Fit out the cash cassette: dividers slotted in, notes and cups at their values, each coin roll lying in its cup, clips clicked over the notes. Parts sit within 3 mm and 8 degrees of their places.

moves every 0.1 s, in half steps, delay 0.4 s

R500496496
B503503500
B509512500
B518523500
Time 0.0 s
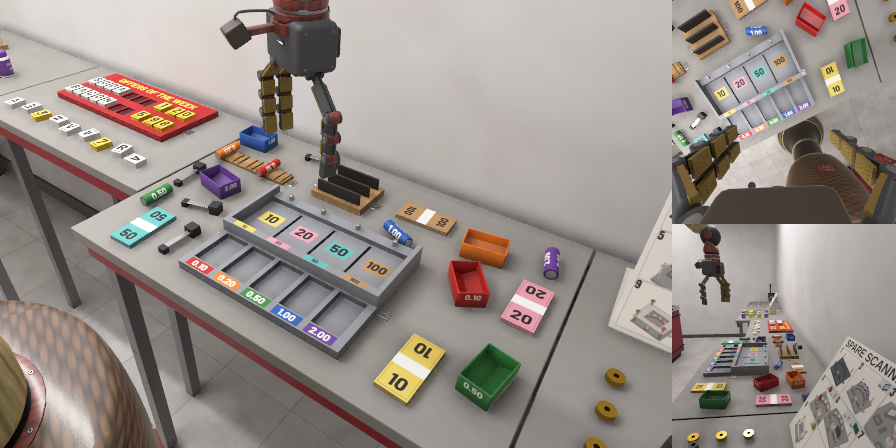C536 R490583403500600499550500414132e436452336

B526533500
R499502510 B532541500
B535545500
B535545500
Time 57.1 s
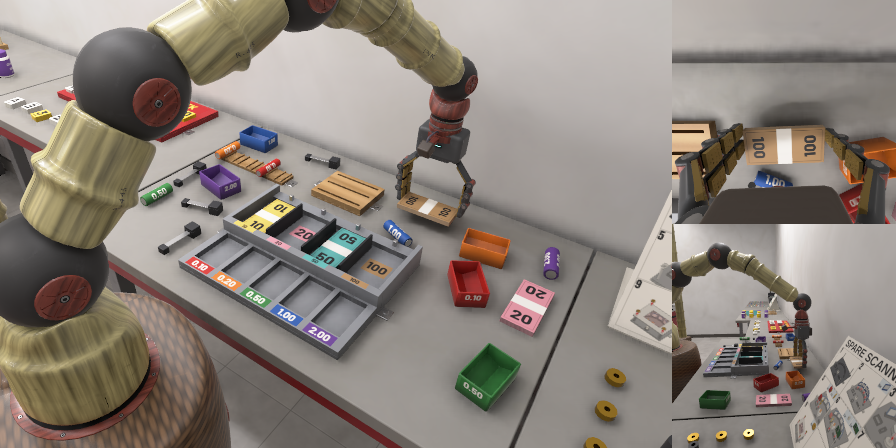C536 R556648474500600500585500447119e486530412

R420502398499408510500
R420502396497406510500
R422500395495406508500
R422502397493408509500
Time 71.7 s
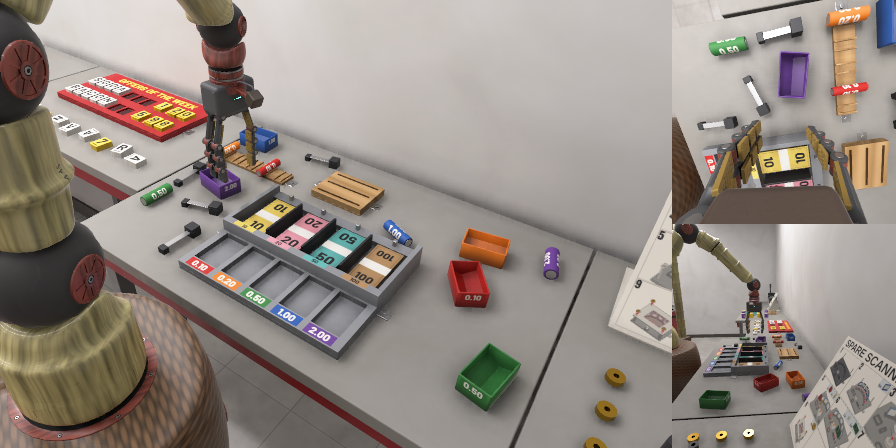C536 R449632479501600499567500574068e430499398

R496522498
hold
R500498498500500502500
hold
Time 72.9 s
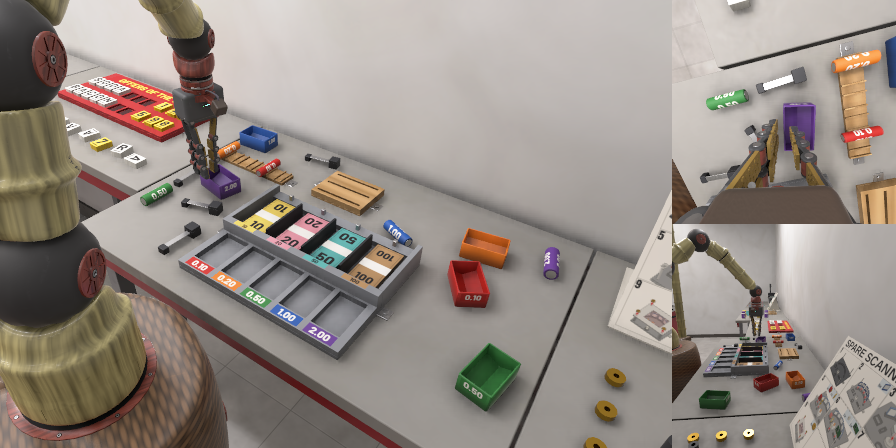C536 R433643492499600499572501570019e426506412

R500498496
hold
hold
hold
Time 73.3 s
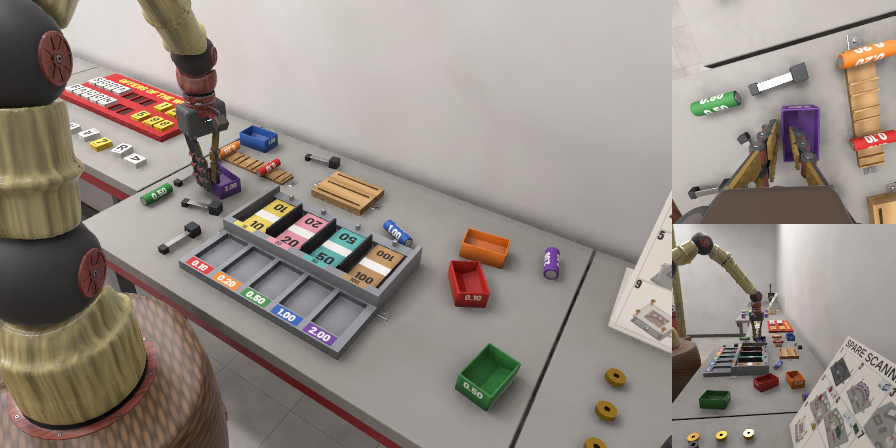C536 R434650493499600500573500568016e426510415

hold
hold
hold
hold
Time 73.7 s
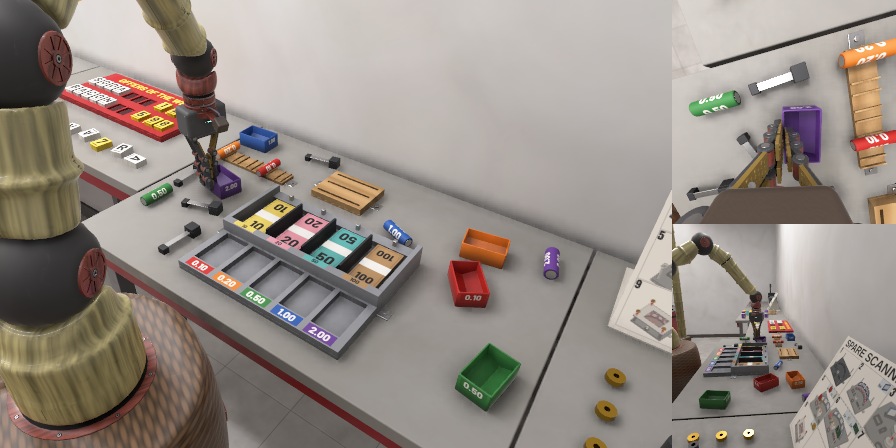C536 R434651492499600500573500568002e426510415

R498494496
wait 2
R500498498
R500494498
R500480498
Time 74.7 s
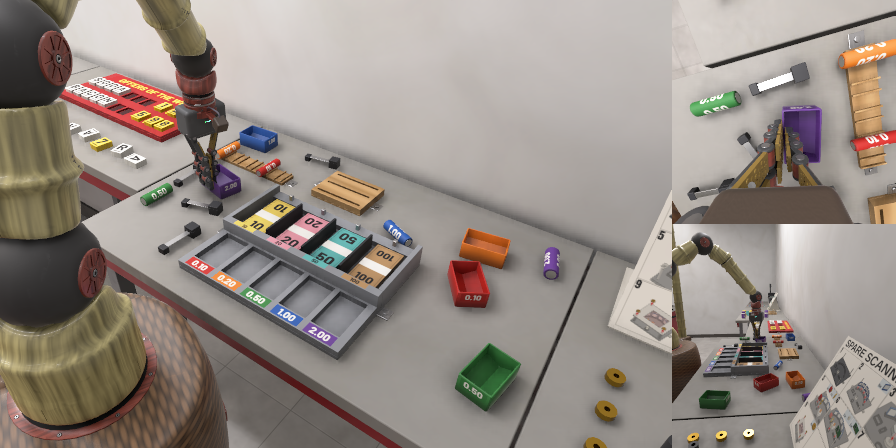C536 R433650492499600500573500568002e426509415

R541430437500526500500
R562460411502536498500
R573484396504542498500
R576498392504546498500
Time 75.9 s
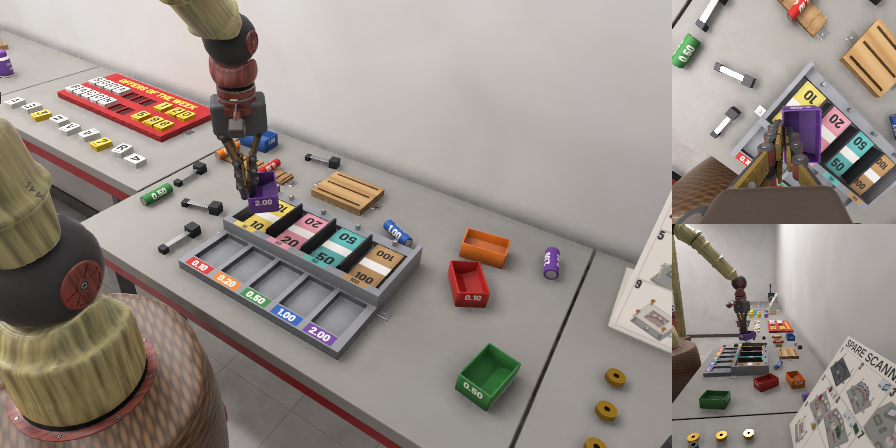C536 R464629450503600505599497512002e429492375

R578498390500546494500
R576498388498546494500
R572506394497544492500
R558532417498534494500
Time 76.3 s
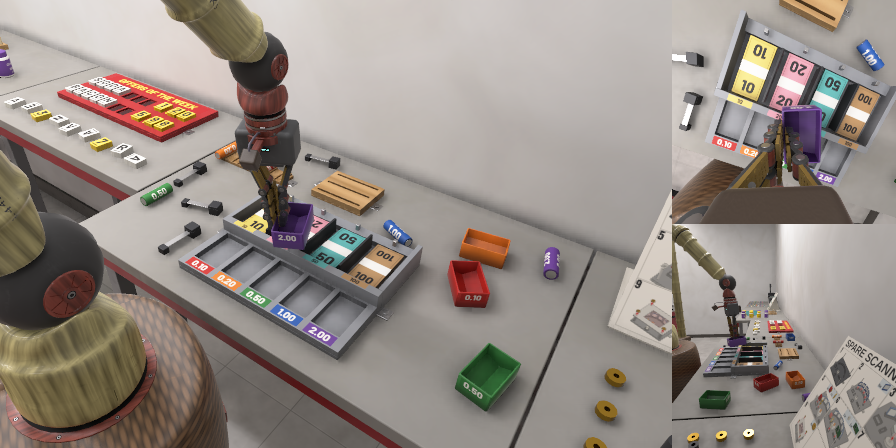C536 R480629427507600504598494479002e427491363

R538558447496522496500
R518562475496512496500
R505546492
R498522498
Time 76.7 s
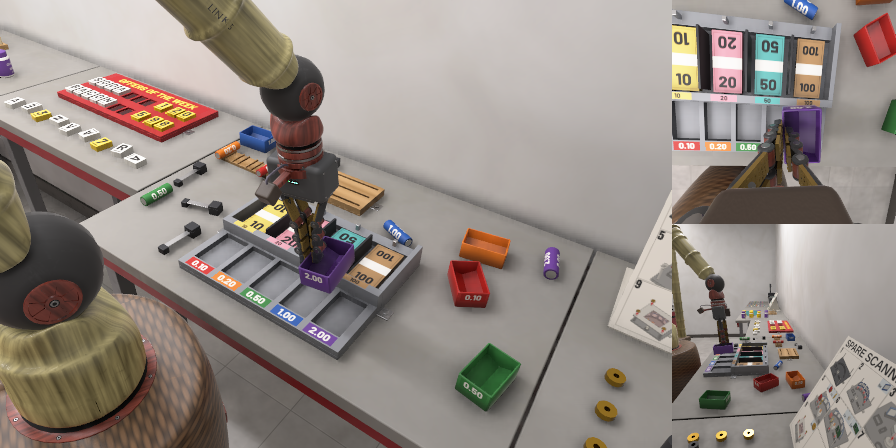C536 R496630405511599503586492449002e425490358

hold
hold
hold
hold
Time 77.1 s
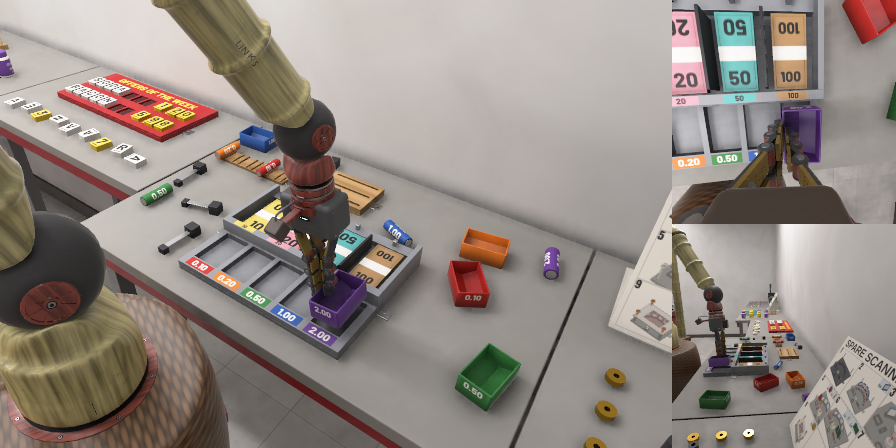C536 R499642400512599499581490443002e434493363

hold
R500498498
hold
R500498498
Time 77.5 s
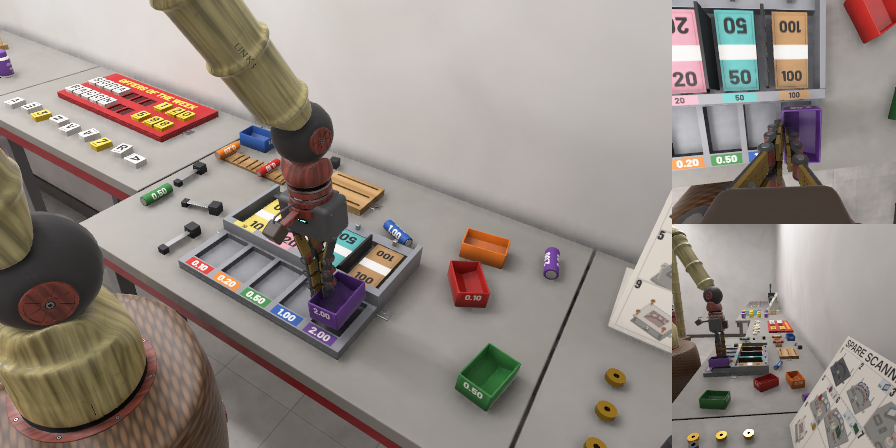C536 R499642400513599500581489443002e434493363

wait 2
R504506500
R508512501
R506514502502500500500
R500508500
R494504496
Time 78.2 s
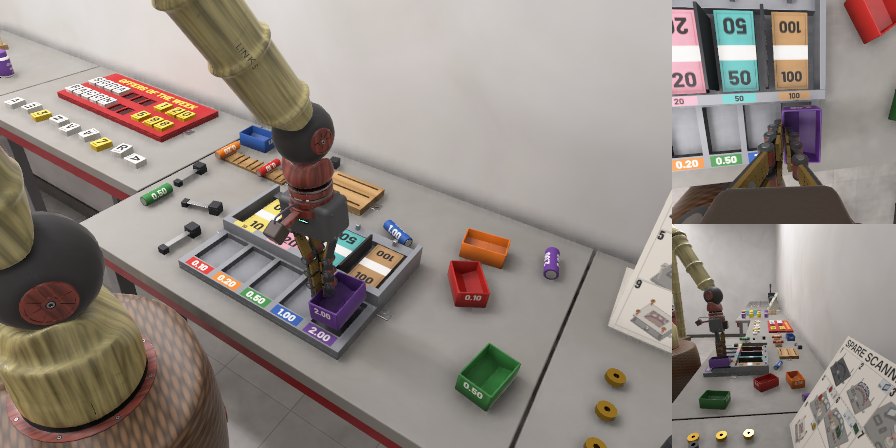C536 R499643400513599500581489443002e434494363

R490500495500500502500
R496502494499500510500
R502506496499500516500
R504510498499500518500
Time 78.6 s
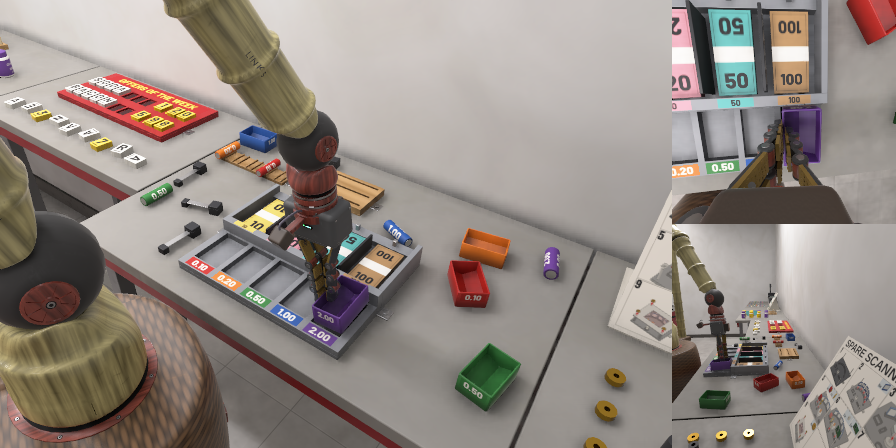C536 R500646401512599500581490443002e437495365

R506514498501500514500
hold
R500508498e515502509
hold
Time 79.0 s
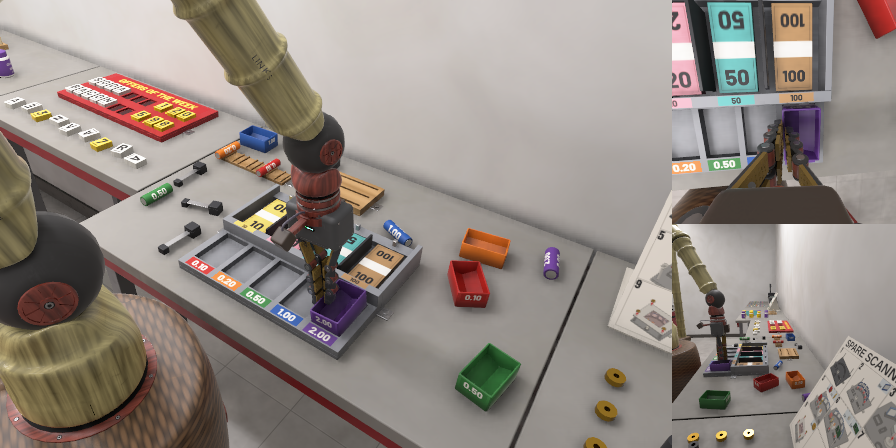C536 R500647401506600500582495443002e441495367

R500508498502500500500
hold
hold
R500498498
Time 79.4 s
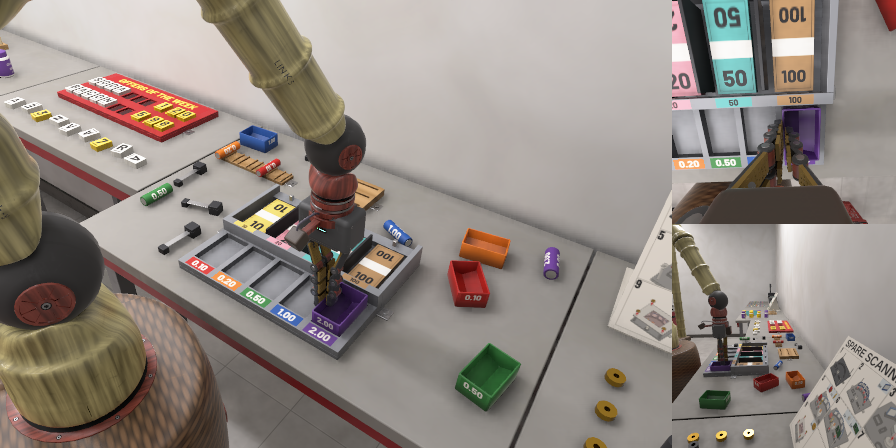C536 R501648401499600499582500443002e446496369

R498486498500500498500
R498476498501500492500
R494470496501500486500
R494476498501500482500
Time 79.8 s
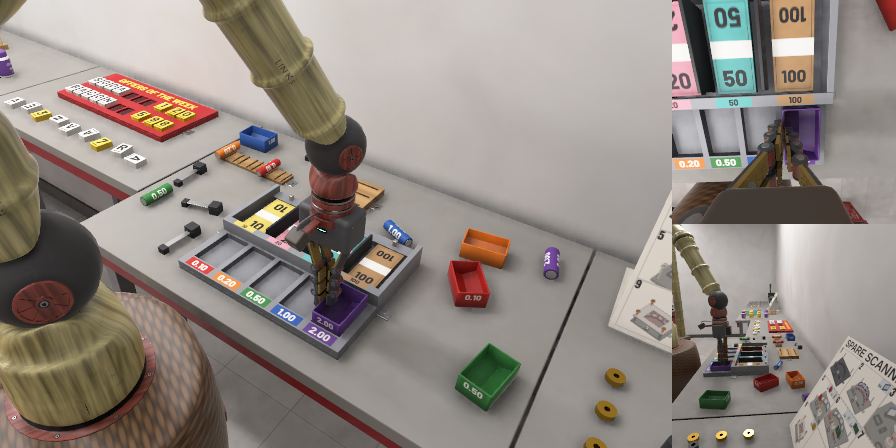C536 R501648401499600500582501443002e446496369

R494488498501500482500
hold
hold
hold
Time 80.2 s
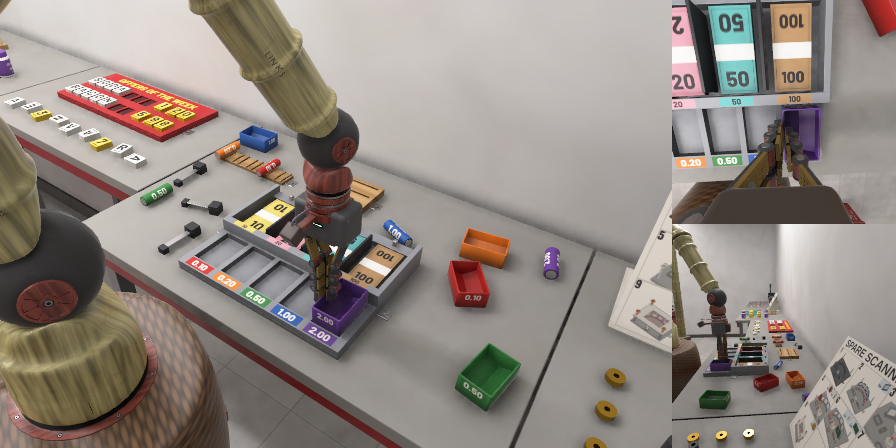C536 R500644401504600500582496443002e441494366

R500496498
hold
hold
R498496496
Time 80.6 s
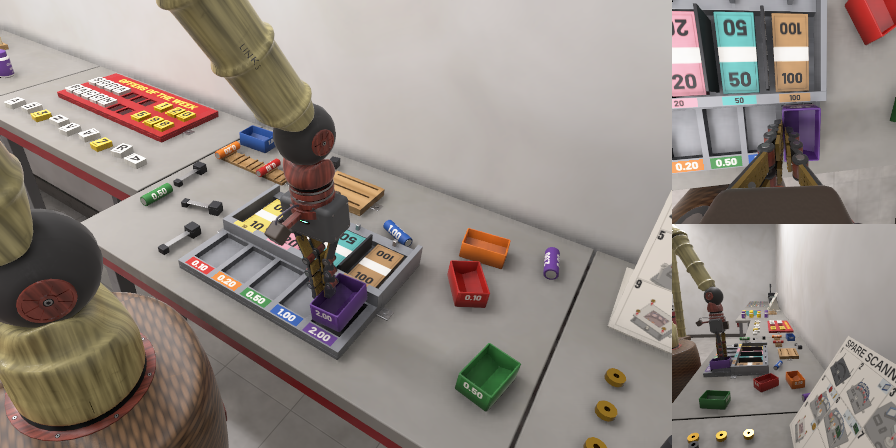C536 R500643401512599500582490443002e436493364

R498496496500500498500
hold
hold
hold
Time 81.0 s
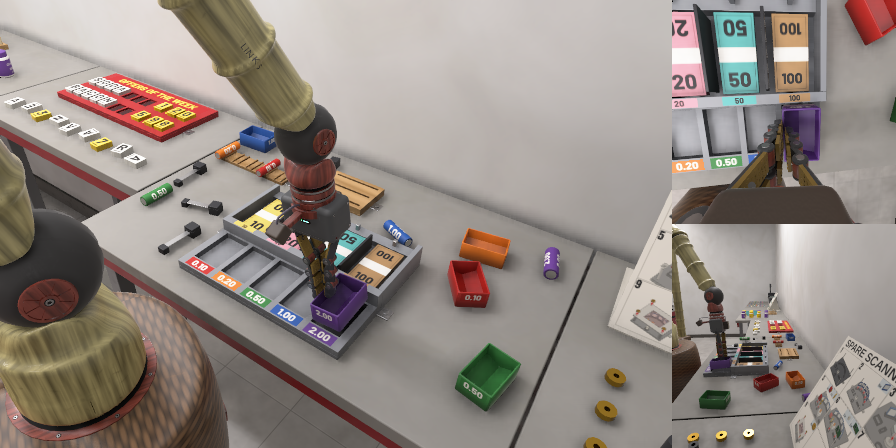C536 R500643401512599500582490443002e436493364

R502500498
R504502498500500502500
R502504498
R500504496
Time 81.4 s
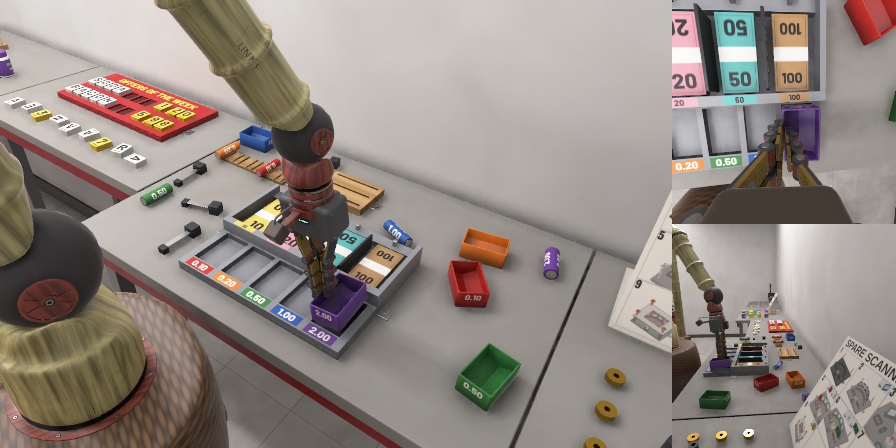C536 R499643401513599500581489443002e435493364

R494504494
R490502495500500502500
R496502496501500508500
R502506496499500516500
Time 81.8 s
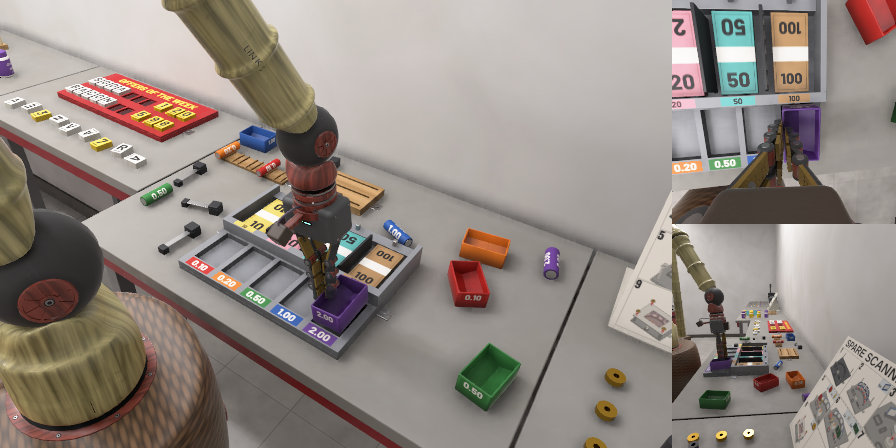C536 R500644401512599500582490443002e437493365

R504512496499500518500
R504516498499500516500
R502510498
hold
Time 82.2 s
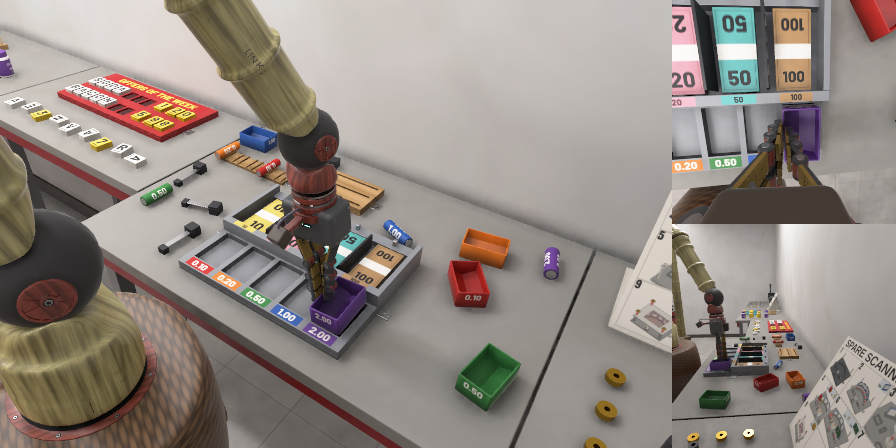C536 R499645401510599500582492443002e438493365

hold
hold
R500498496500500500510
hold
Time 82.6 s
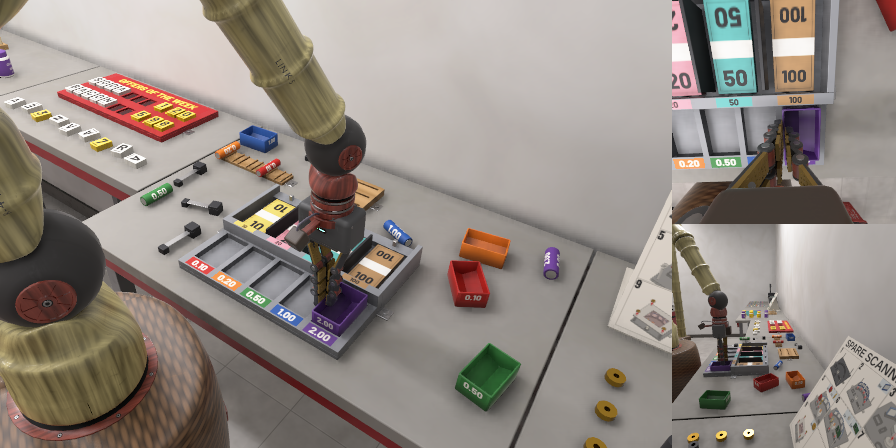C536 R501648401499600500582500443002e445495368

hold
hold
hold
R500496498
hold
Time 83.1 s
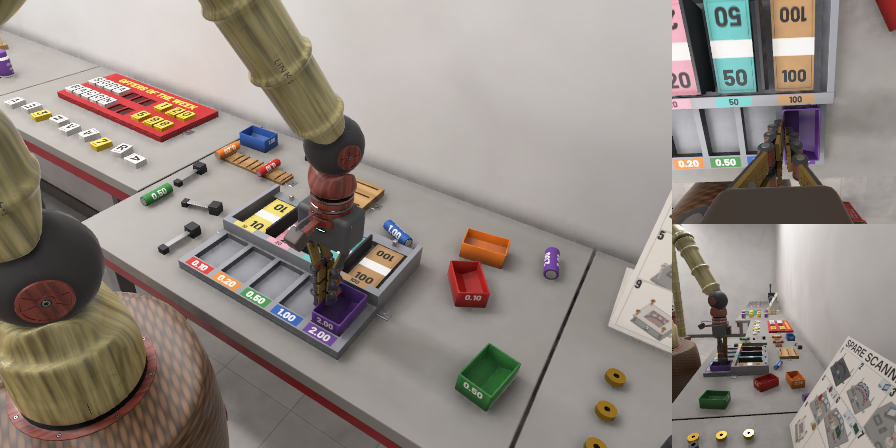C536 R501648401500600499582500443002e445495369

hold
hold
hold
hold
hold
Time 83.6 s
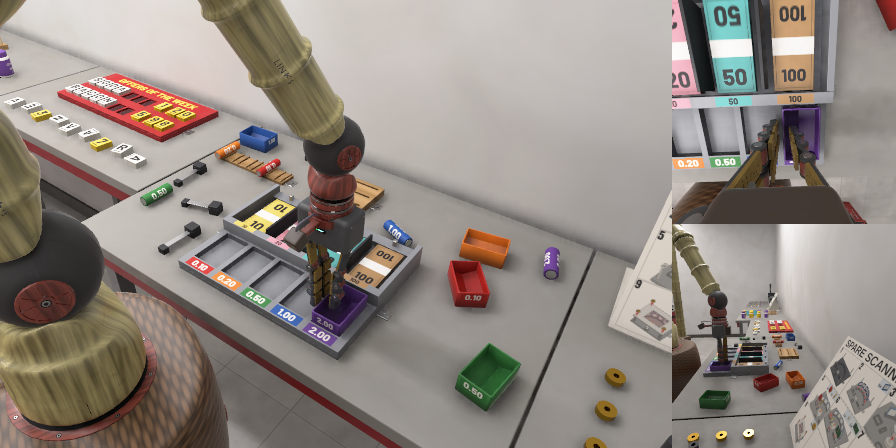C536 R501648401500600499582500443016e445495368

R500498498
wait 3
R498480498
R498460500500500500503
R496430506502502500500
R494414521502508500500
R482432559502518500500
R471466598500528500503
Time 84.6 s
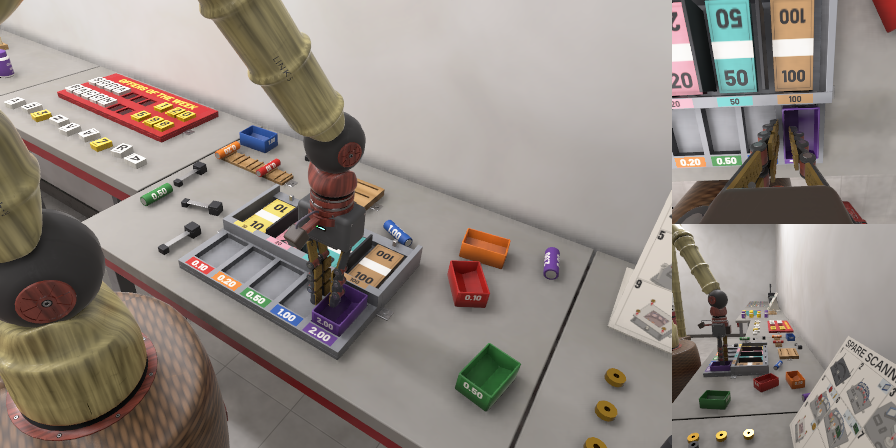C536 R501645401500600499582500443016e445495368

R467492621500532502500
R467498625500534502500
R463500623502534502500
R461498621504534502500
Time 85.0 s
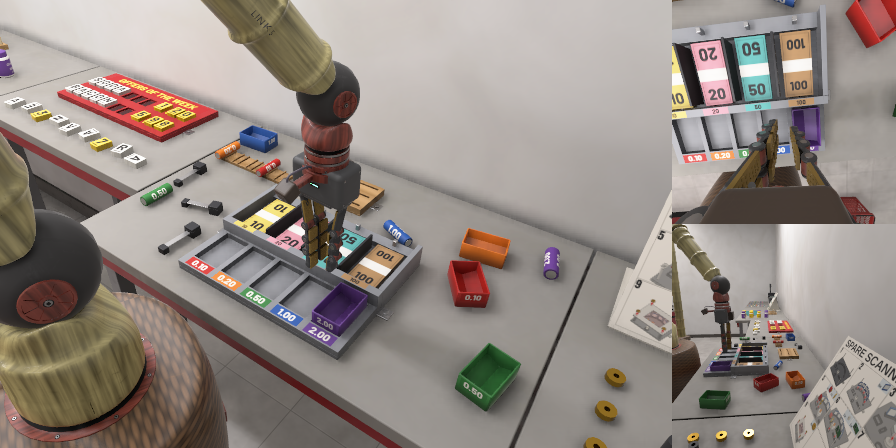C536 R498631409500600500577500436019e435491364

R463498619504534502500
R465498621502536502500
R465498623502536502500
R463500623504534502500
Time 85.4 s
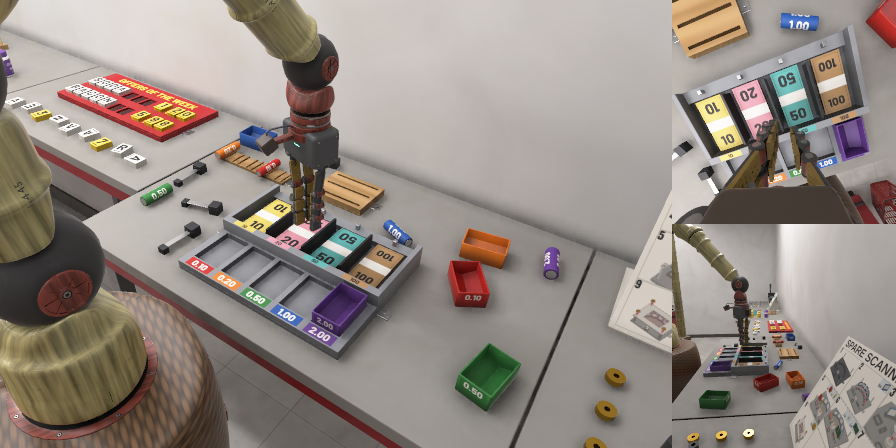C536 R491631436500600499559499419019e439492375

R463500623504534500500
R463498621502534500500
R463498623502534502500
R465500621504534502500
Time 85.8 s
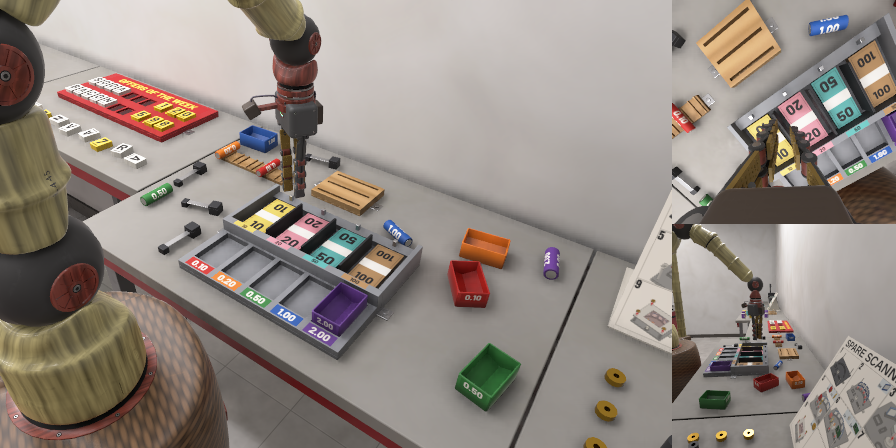C536 R484631462500600499536499407019e442496389

R465498621504536500500
R463498621502536500500
R463498623502534500500
R465500623504534502500
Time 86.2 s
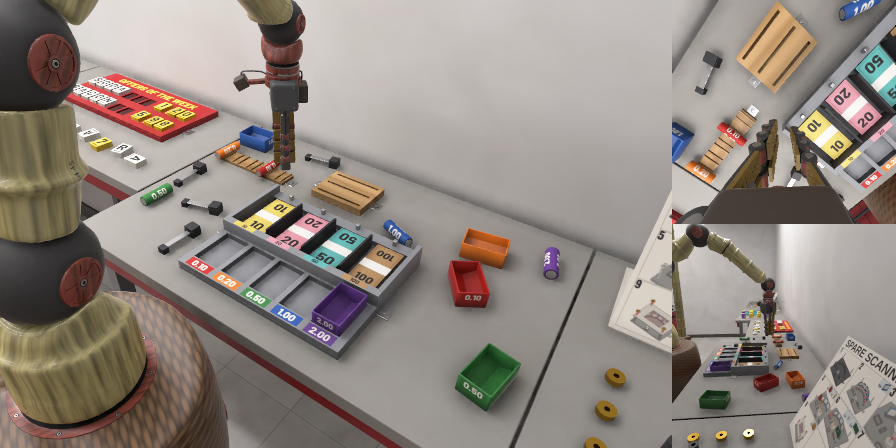C536 R477631485500600499515499401019e442503405

R465500621504534502500
R465498619502534500500
R465498621502534500500
R465502619504534500500
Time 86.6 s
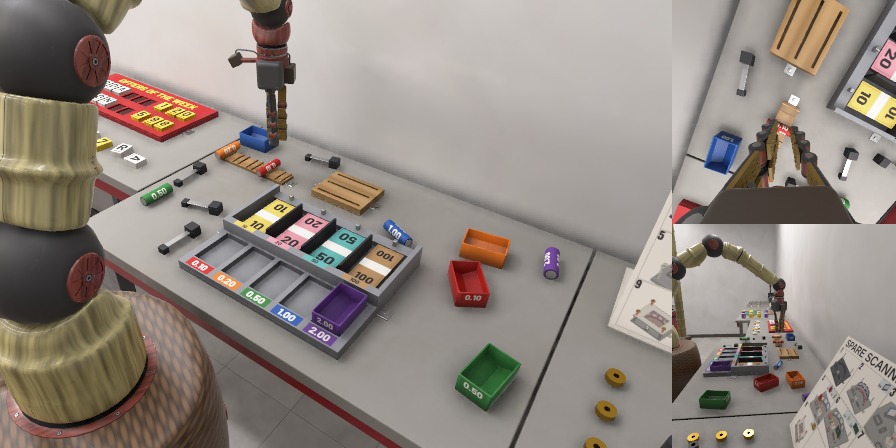C536 R469632515500600499487499401019e442513422

R468518605504530500500
R472534586502526500500
R484542551502516500500
R493538519
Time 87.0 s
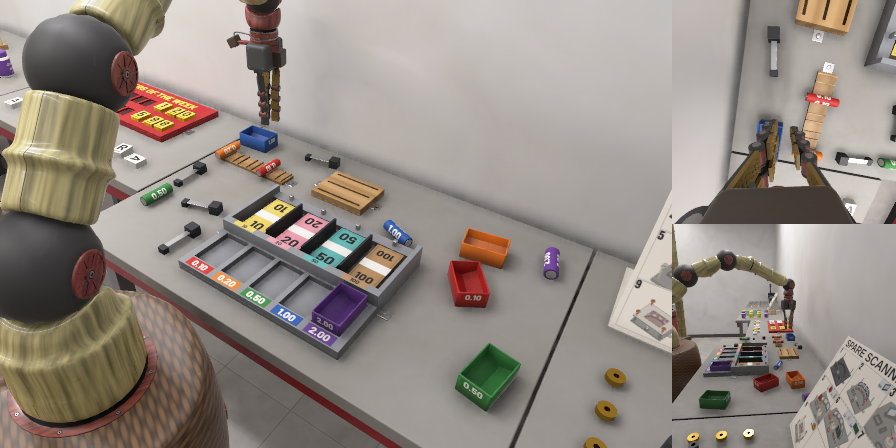C536 R462632541500600499463499407019e440529440

R500518500504502500500
hold
hold
hold
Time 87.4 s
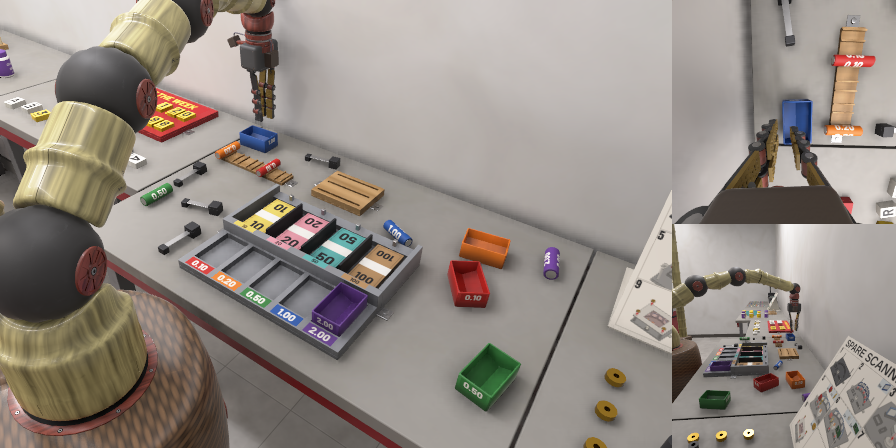C536 R457640557501600499449499414019e438549454

hold
hold
R501504492
R505516490500502500500
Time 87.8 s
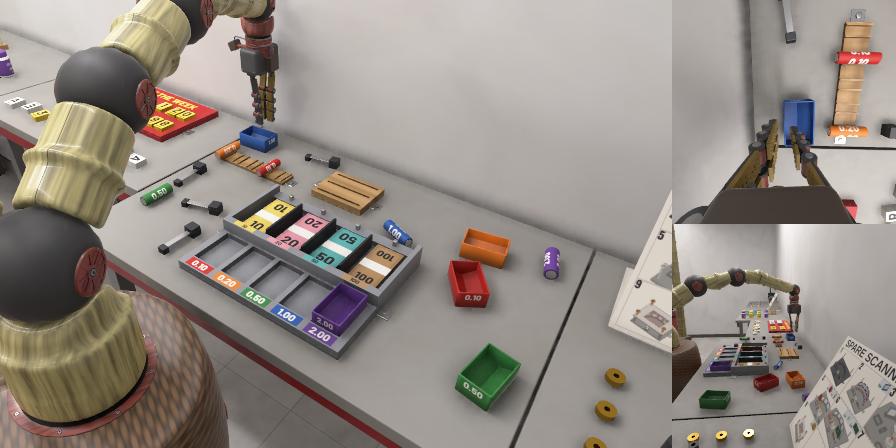C536 R457641557501600500448500414019e438550455

R505532492500504500500
R504540494500502500481
R502534494
R500516496502500500500
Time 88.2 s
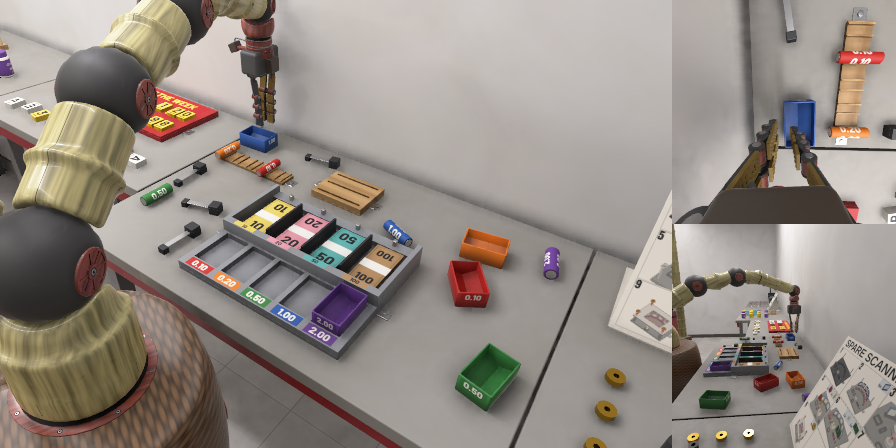C536 R457642557501600500448500414019e438550454

R500502496
hold
hold
hold
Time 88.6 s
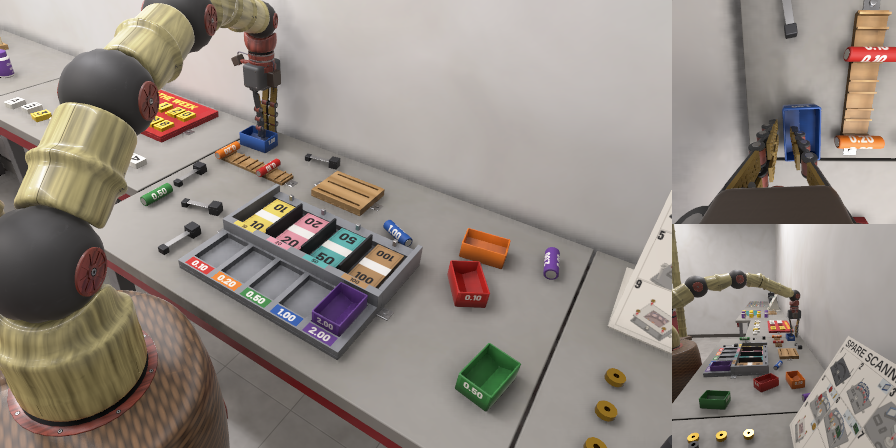C536 R458650556500600500447500415019e439553455

hold
hold
hold
R498496494
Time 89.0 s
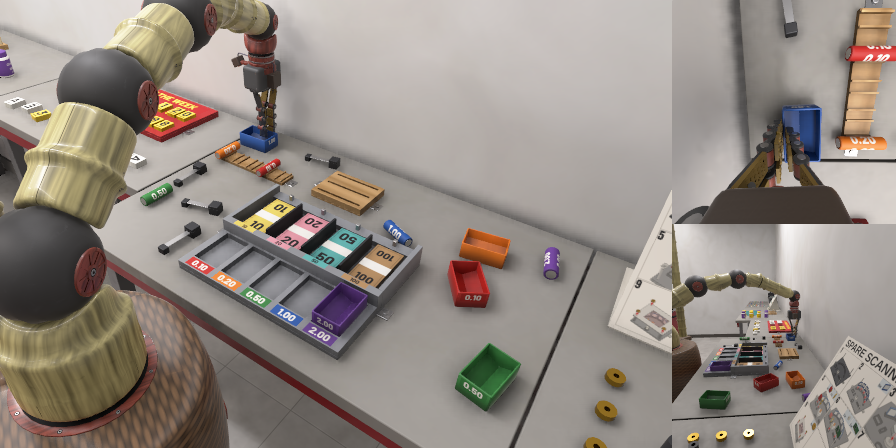C536 R458651556500600500447500415003e439553455

hold
hold
hold
R500480496
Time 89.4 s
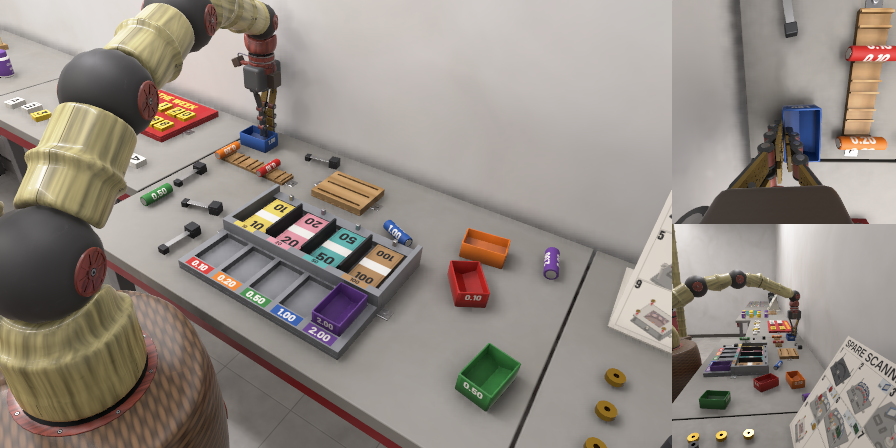C536 R458651556500600500447500415002e439553455

R500460496
R500430496
R499412488
R505410462498490500500
R511428427498480500500
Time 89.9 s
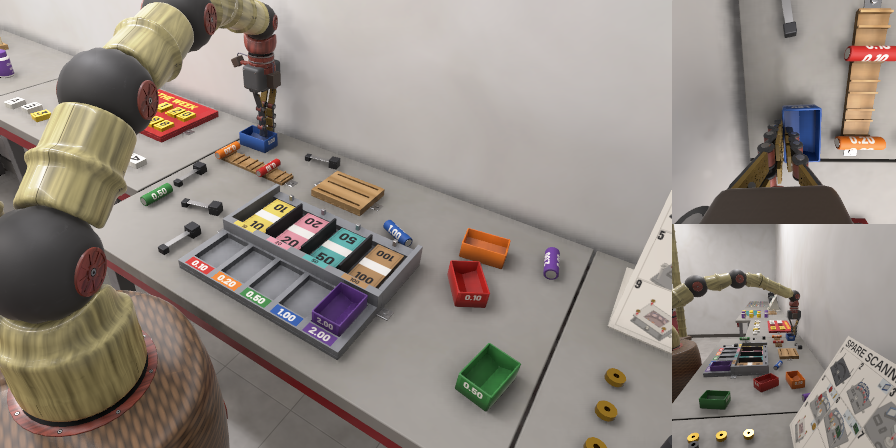C536 R458650556500600500447500415002e439552455

R518458396498470500500
R521482380496466500500
R523496374494464498500
R523500374494462498500
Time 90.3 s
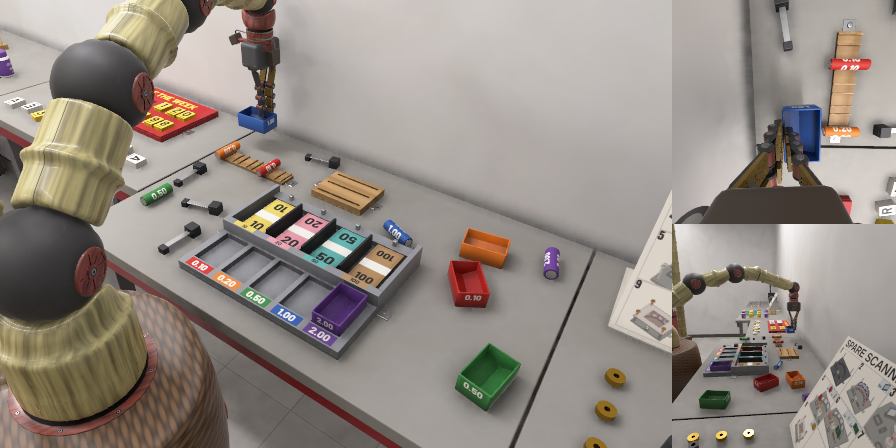C536 R458634553501600500449500414002e439542451

R523500374494462498500
R523498372494462498500
R523496372496462498500
R523496374496462498500
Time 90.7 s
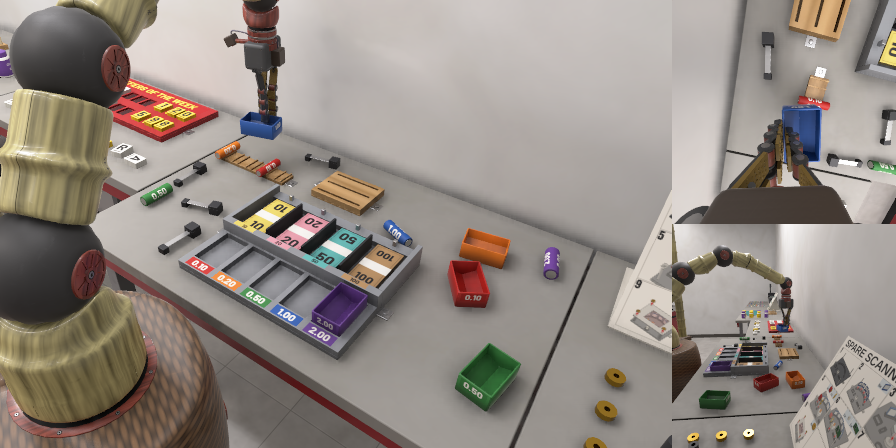C536 R463629530501600499471500404002e439522434

R523498374496462496500
R523498374494462496500
R523498374494464496500
R525498374496464496500
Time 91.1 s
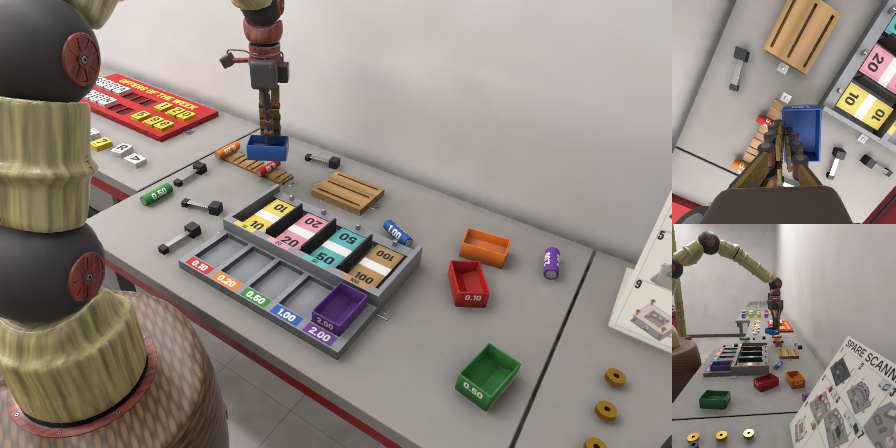C536 R468630503502600498499498400002e439508416

R525498372496462496500
R523496374496462498500
R523498374496462496500
R525498374498462496500
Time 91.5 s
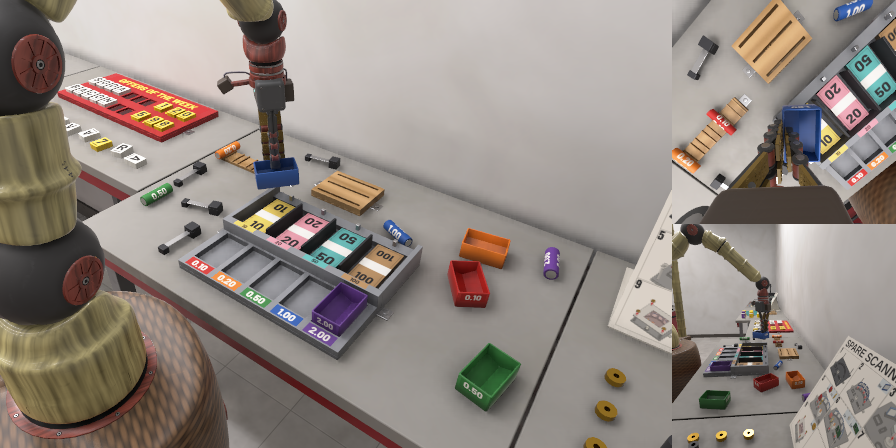C536 R473630477505600497526495404002e438499399

R525498374498464496500
R525498374496464496500
R525498376496464494500
R523504382498464494500
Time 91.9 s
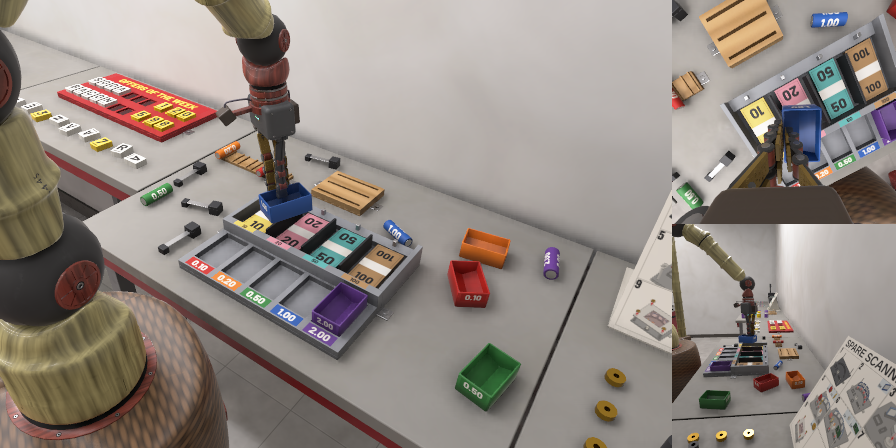C536 R478630450508600497552494415002e434493380

R517530408498472496500
R512556441496484498500
R506558473496492498500
R506542494
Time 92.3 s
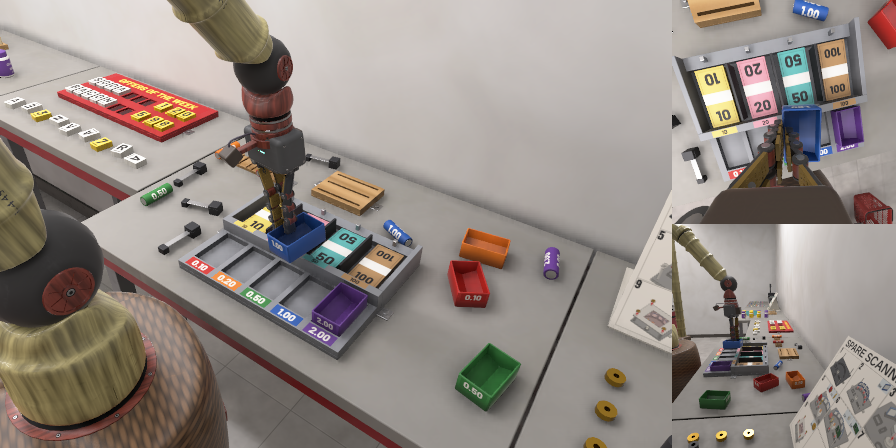C536 R483630423510599500573492432002e428490363

R500520498
hold
hold
R500496498
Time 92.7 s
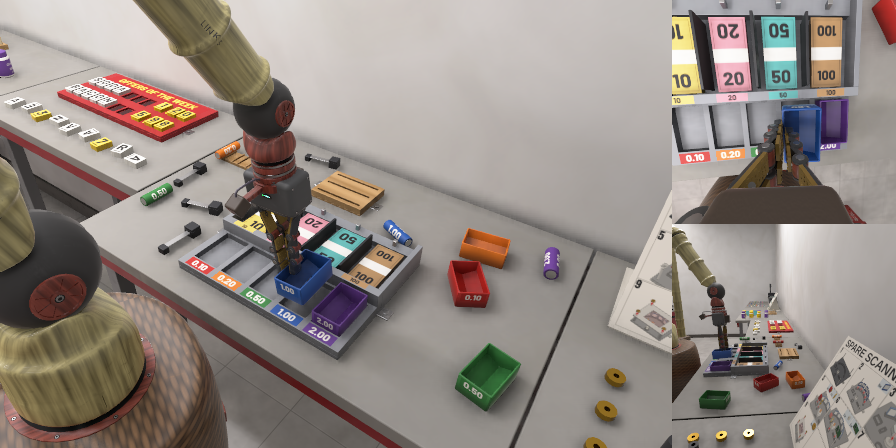C536 R485639410511599500581491443002e429491362

hold
hold
R500498500
R500498500
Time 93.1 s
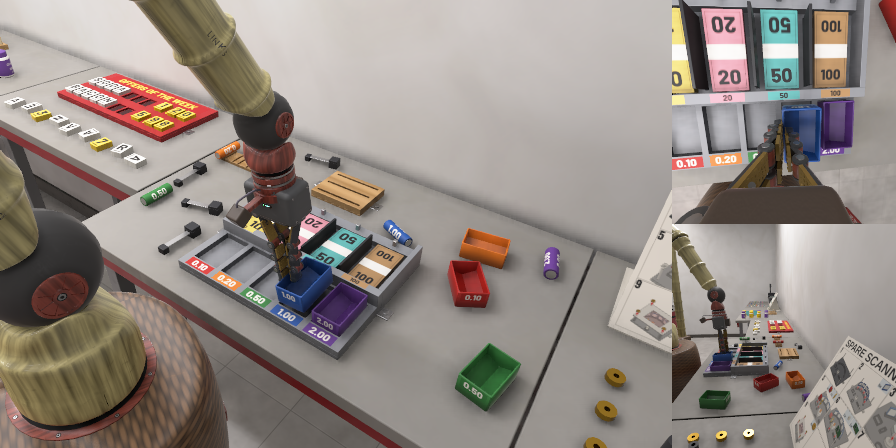C536 R485643410512599500582490443002e430492364

hold
hold
hold
R504502500
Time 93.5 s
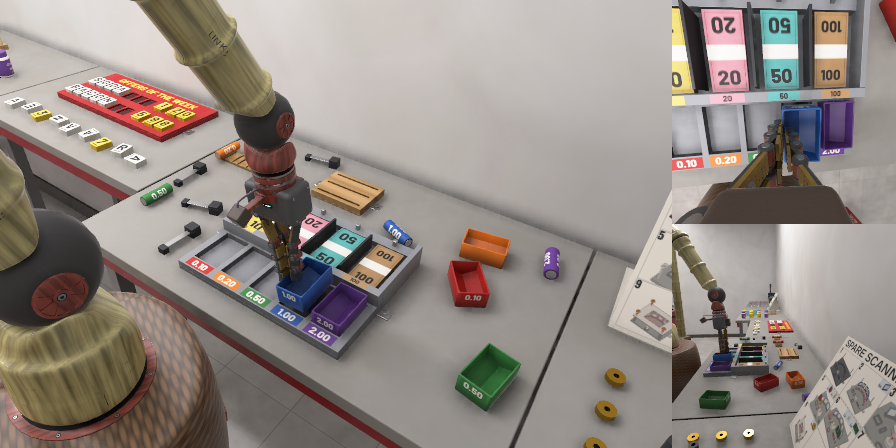C536 R485643410512599500582490443002e431492364

R508506501
R506508500
R500508498
R492504497
R490500495500500502500
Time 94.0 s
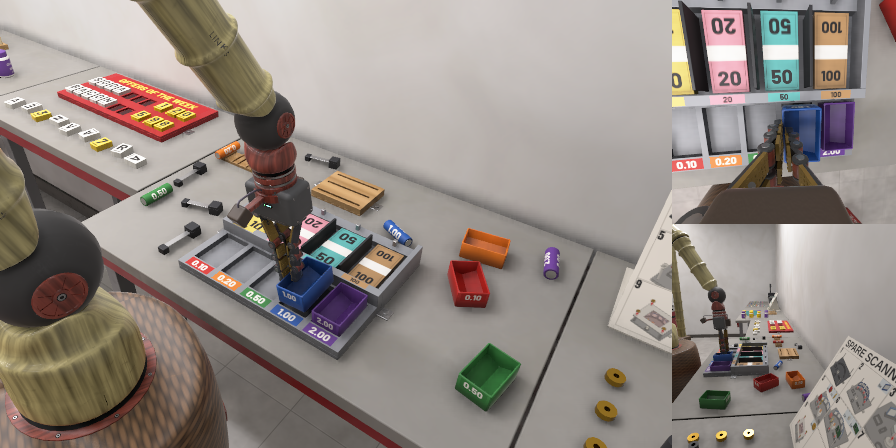C536 R485643410512599500582490443002e431492365

R496502494499500510500
R502506496499502516500
R506512498499502516500
R506514498501500514500
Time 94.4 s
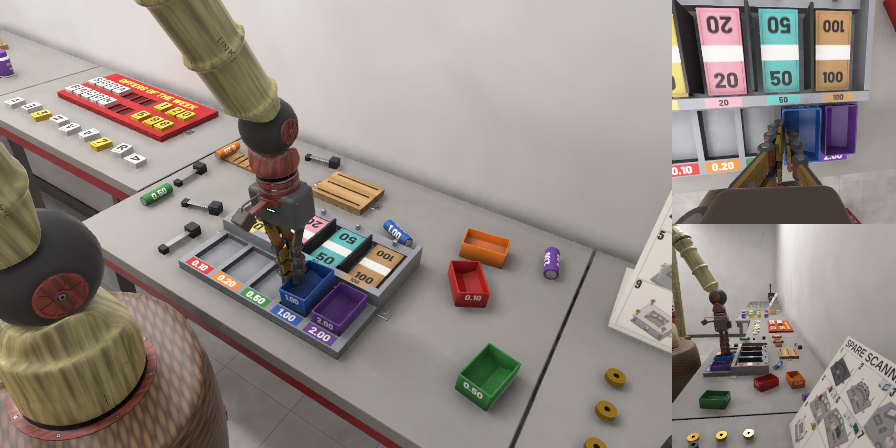C536 R486646411512599500582490443002e433493366

R502508498501500508500
hold
hold
R500498498500500500510
